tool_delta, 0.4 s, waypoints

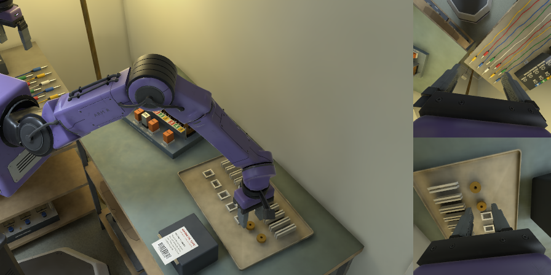R 123 966 690, 0 100 0, -88 0 -48, 42. L -628 752 1237, 0 100 0, -92 0 40, 94. Base. Camera 1018, 0 69 72, 100 0 0

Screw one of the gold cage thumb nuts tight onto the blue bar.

R499498520500500500494 L500500500 B500500500
